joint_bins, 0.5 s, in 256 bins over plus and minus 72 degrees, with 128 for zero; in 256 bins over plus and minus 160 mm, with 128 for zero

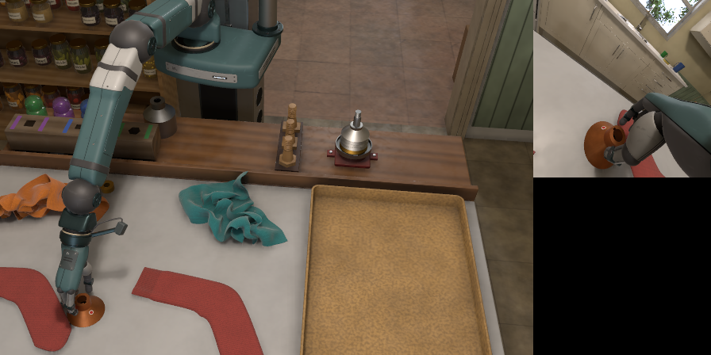R joints 0 70 58 15 0, 807 19 49, 0 0 -100, 100 0 0, 29, tips 15 16 125, 15 77 125, 6 43 74. Torso joints 701. Base. Camera 1409 628 1163, -68 -21 -70, -30 95 0

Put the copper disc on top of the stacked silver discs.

130 123 147 103 188 78 128 128 128 128 128 128 128 128 128 128 128 128 128
